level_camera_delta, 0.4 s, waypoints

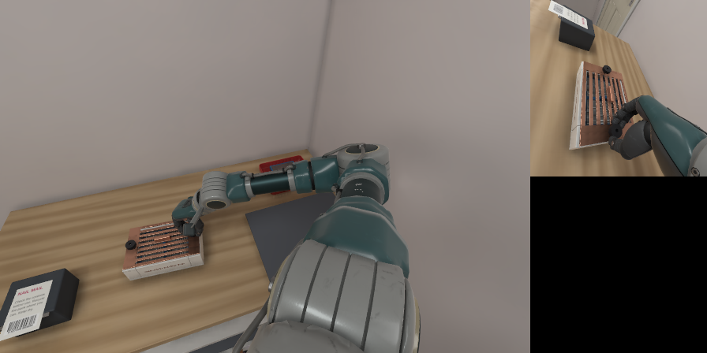R -213 611 404, 1 100 0, -94 1 33, 19, tips 15 29 124, 24 63 125, 6 63 125, -10 42 57, -22 41 51. Base. Head -64 44. Camera 692, 0 69 72, 100 0 0

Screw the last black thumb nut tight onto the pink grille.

R500500502502595501485t501513496i499496499m499494497r499501499l500500500 B500500500
